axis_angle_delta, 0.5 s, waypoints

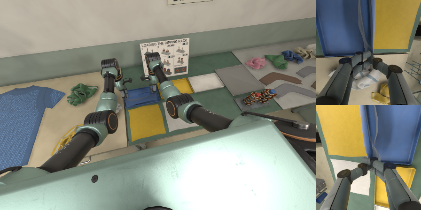R 569 -90 147, -22 7 -97, 98 2 -22, 0, tips 0 2 140, 12 -8 139, -12 4 146. L 569 110 149, -22 -6 -97, -98 2 22, 0, tips 0 7 144, 12 -2 146, -12 0 145. Base. Camera 119 -15 769, 47 -11 -88, -23 -97 0

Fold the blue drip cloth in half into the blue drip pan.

right position: -0.2 0.0 1.0; rotation: 0.05 0.99 0.11 1.5; thumb: 0.0 1.9 -1.4; index: 0.0 -0.7 -0.5; middle: 0.0 -2.3 -1.4
left position: -0.2 -0.1 0.8; rotation: -0.12 0.97 -0.19 0.4; thumb: 0.0 -3.0 -2.1; index: 0.0 2.4 -1.4; middle: 0.0 2.2 -1.4
base: 0.0 0.1 0.0
